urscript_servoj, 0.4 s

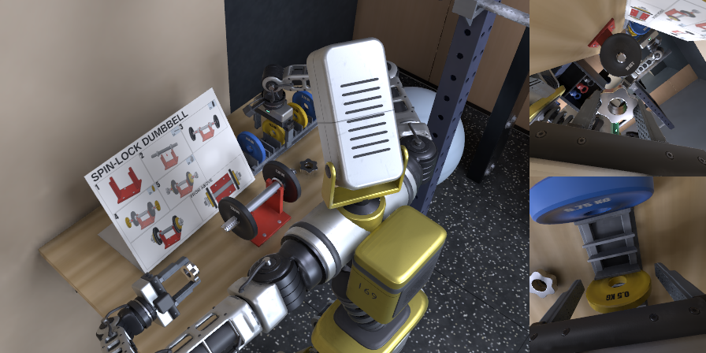R joints 88 43 -96 80 -90 82 -56, 521 -260 53, 0 0 -100, 100 4 0, 110. L joints 61 91 -100 106 1 73 -5, 291 257 124, 4 -100 0, 56 2 83, 51. Torso joints 421. Base. Camera -318 631 1228, 47 -48 -75, -71 -70 0
servoj([1.5282, 0.7584, -1.6810, 1.3928, -1.5792, 1.4293, -0.9741]) # right
rq_move(0) # right
servoj([1.0730, 1.5815, -1.7530, 1.8446, 0.0224, 1.2764, -0.0953]) # left
rq_move(137) # left
set_torso([0.421])
set_base([0.000, 0.000, 0.0000])

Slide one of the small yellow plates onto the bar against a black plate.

rq_move(105) # right
servoj([1.0730, 1.5816, -1.7529, 1.8449, 0.0232, 1.2769, -0.0954]) # left
rq_move(161) # left
set_base([0.000, 0.000, -0.0001])
